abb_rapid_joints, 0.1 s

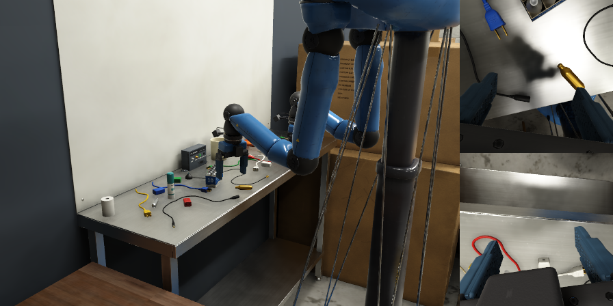R joints 11 -11 126 1 -110 154, 365 -266 81, 9 0 -100, -27 96 -3, 94. L joints -15 2 113 1 -110 170, 438 120 82, 7 -3 -100, -42 -91 0, 94. Torso joints 802. Base. Camera -356 1416 606, 50 -82 -28, -85 -52 0
T_ROB_R: MoveAbsJ [10.6,-11.4,126.2,0.8,-109.6,154.1], vmax, fine, tool0;
T_ROB_R: g_MoveTo 94.0;
T_ROB_L: MoveAbsJ [-14.5,2.0,112.7,0.8,-110.5,169.9], vmax, fine, tool0;
T_ROB_L: g_MoveTo 94.0;
Set_torso [802.2];
Set_base [0.0,0.0,0.0];

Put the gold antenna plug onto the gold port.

T_ROB_L: MoveAbsJ [-14.5,2.0,112.6,0.8,-110.4,169.9], vmax, fine, tool0;
